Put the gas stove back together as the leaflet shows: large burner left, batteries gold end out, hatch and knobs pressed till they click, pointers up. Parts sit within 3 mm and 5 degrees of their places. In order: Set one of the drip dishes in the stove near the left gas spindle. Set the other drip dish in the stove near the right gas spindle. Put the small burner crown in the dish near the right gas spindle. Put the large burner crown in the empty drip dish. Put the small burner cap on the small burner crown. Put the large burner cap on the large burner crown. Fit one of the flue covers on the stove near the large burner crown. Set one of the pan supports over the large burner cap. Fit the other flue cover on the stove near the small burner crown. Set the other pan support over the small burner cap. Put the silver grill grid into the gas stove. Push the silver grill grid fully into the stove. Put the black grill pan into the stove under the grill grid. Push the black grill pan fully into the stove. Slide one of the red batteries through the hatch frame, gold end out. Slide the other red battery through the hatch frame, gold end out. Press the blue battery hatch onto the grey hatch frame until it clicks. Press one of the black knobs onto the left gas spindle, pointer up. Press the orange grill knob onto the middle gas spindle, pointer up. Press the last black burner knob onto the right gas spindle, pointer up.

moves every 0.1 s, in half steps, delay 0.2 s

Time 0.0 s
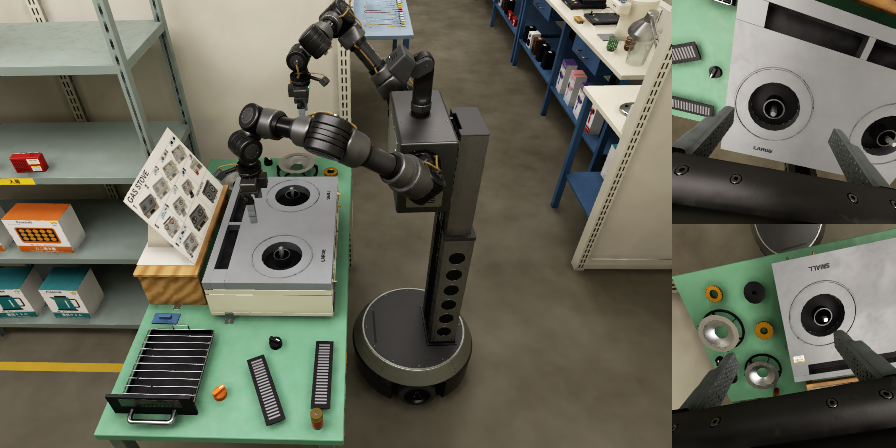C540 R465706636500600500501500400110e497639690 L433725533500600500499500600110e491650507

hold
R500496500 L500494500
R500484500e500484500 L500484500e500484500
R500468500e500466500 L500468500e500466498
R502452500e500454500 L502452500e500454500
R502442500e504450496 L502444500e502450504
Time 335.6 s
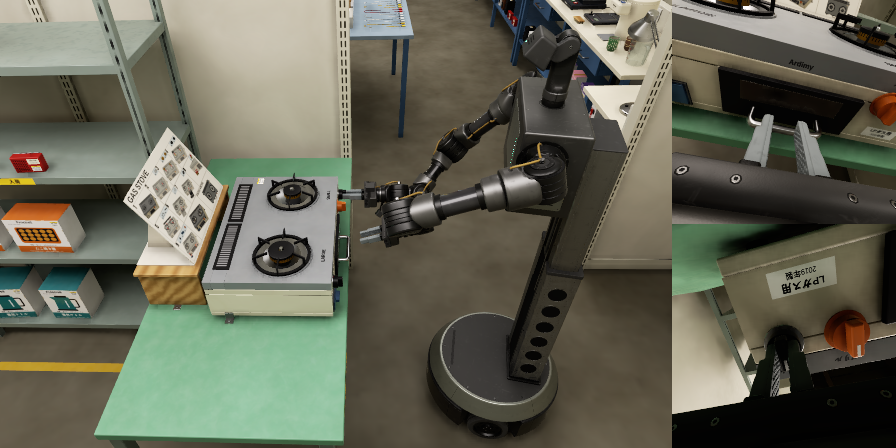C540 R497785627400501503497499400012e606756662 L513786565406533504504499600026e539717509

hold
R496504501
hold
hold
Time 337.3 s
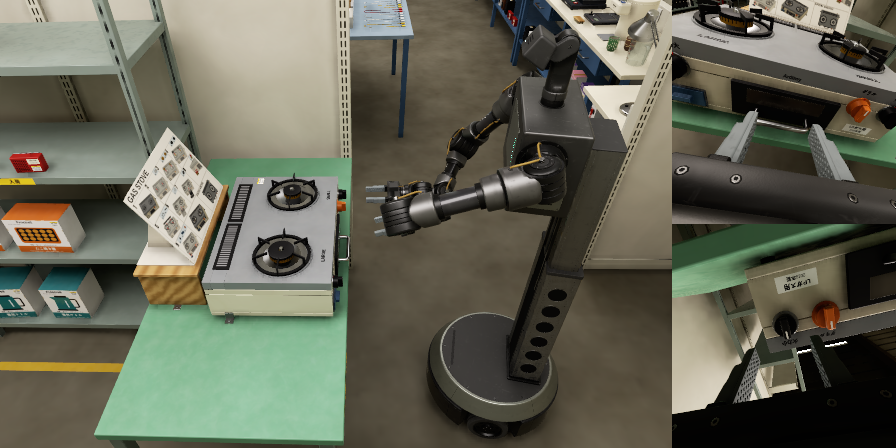C540 R522786626400502502498499400060e621760672 L525774564406533505505499600060e538715507

hold
hold
R500500498
hold
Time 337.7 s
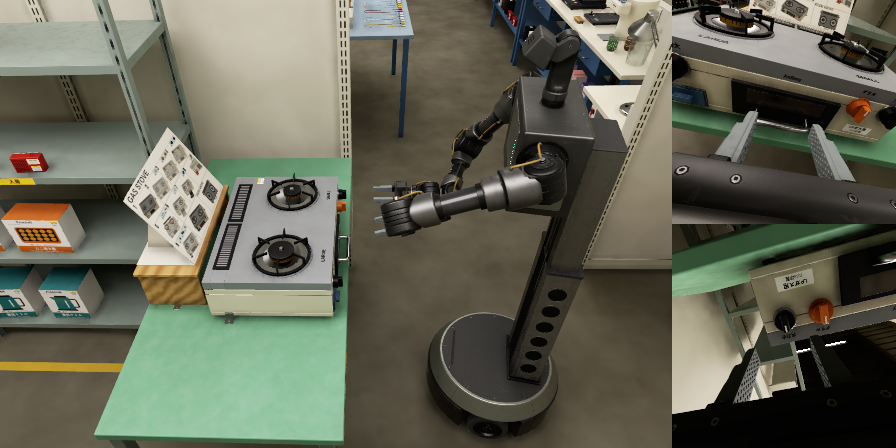C540 R527786626400502503497499400060e624761673 L525774564406533505505499600060e539715507

hold
hold
hold
hold
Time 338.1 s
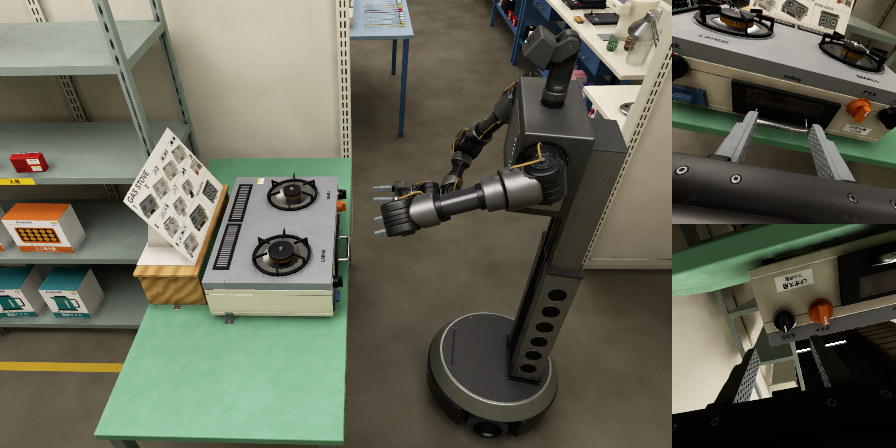C540 R527786626400502503497499400060e624761673 L525774564406533505505499600060e539715507

hold
hold
hold
hold
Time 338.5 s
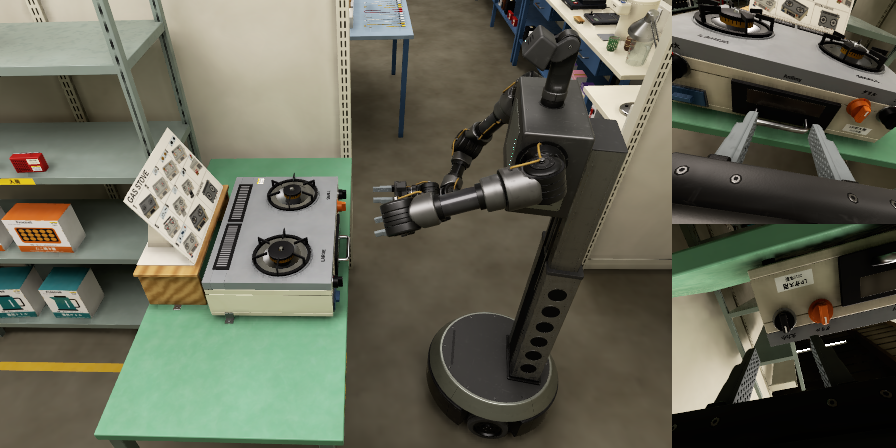C540 R527786626400502503497499400060e624761673 L525774564406533505505499600060e539715507

hold
hold
hold
hold
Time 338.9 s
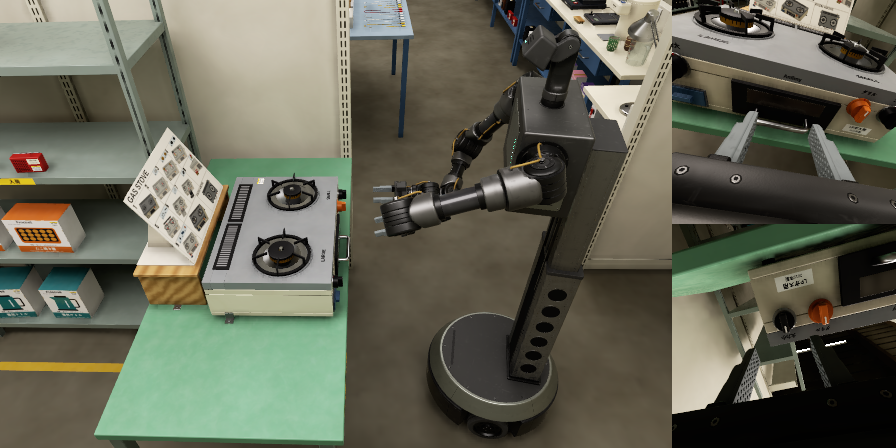C540 R527786626400502503497499400060e624761673 L525774564406533505505499600060e539715507

done
